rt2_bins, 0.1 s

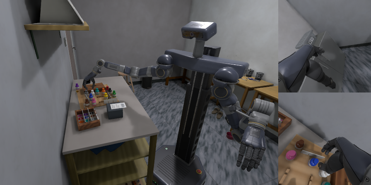R 444 -712 131, 0 0 -100, 91 -42 0, 34, tips 15 22 125, 23 71 125, 6 71 126, -10 40 66, -22 39 59. L 342 422 170, 20 3 -98, -96 -17 -20, 96, tips 15 12 123, 21 -106 124, 4 -106 125, -13 -107 122, -28 -104 102. Base. Camera 974 439 680, -63 -64 -44, -72 69 3

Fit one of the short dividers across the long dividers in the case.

0 127 127 128 128 128 128 166 128 128 128 128 128 128 128 128 128 128 128 128 128 128 128 127 127 129 128 128 128 0 128 128 128 128 128 128 128 128 128 128 128 128 128 128 128 127 127 128
